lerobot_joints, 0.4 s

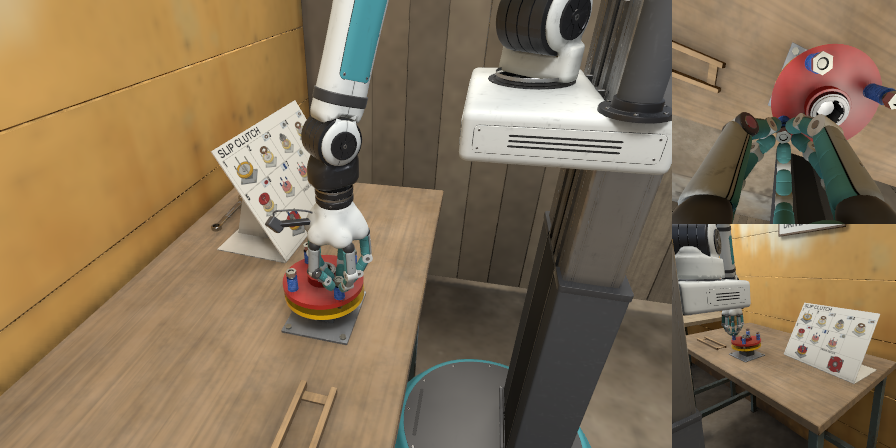R joints -47 40 123 1 17 166, 341 303 129, 0 0 -100, -50 -86 0, 20, tips 0 -19 147, 16 -5 147, 10 14 148, -11 15 147, -18 -6 148. Torso joints 893. Base. Camera 146 864 591, 28 -81 -51, -95 -30 -4
{"j1.pos": -46.9, "j2.pos": 39.6, "j3.pos": 123.4, "j4.pos": 0.9, "j5.pos": 16.9, "j6.pos": 166.2, "grip.pos": 13, "thumb_x.pos": 0.0, "thumb_y.pos": -19.1, "thumb_z.pos": 147.4, "index_x.pos": 16.5, "index_y.pos": -5.2, "index_z.pos": 146.8, "middle_x.pos": 10.4, "middle_y.pos": 13.7, "middle_z.pos": 147.6, "ring_x.pos": -10.9, "ring_y.pos": 14.8, "ring_z.pos": 147.0, "little_x.pos": -18.5, "little_y.pos": -5.5, "little_z.pos": 147.6, "t1.pos": 892.9, "forward.pos": 0.0, "left.pos": 0.0, "turn_left.pos": 0.0}

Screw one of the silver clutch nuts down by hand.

{"j1.pos": -47.0, "j2.pos": 39.7, "j3.pos": 123.3, "j4.pos": 0.7, "j5.pos": 17.1, "j6.pos": 159.4, "grip.pos": 16, "thumb_x.pos": 0.0, "thumb_y.pos": -20.3, "thumb_z.pos": 146.4, "index_x.pos": 18.8, "index_y.pos": -5.8, "index_z.pos": 146.9, "middle_x.pos": 12.0, "middle_y.pos": 16.8, "middle_z.pos": 146.6, "ring_x.pos": -12.0, "ring_y.pos": 16.5, "ring_z.pos": 147.1, "little_x.pos": -19.7, "little_y.pos": -6.4, "little_z.pos": 147.1, "t1.pos": 893.0, "forward.pos": 0.2, "left.pos": 0.2, "turn_left.pos": 0.0}
